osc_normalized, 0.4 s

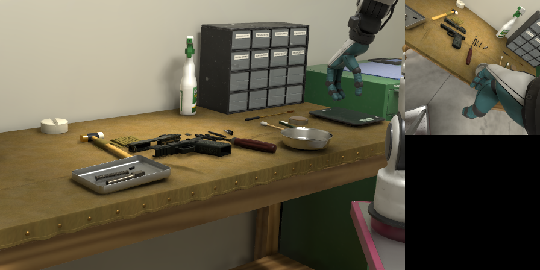R 369 -508 199, -20 25 -95, 67 -67 -32, 54, tips 15 12 124, 21 80 126, 4 81 125, -12 81 122. Camera 594 1193 501, 8 -97 -25, -100 -9 3

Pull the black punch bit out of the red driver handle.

[0.437, -0.254, -0.222, -0.081, 0.070, -0.694, 0.04, 0.000, 0.018, -0.002, 0.000, -0.012, -0.003, 0.000, -0.022, 0.002, 0.000, 0.000, 0.000]
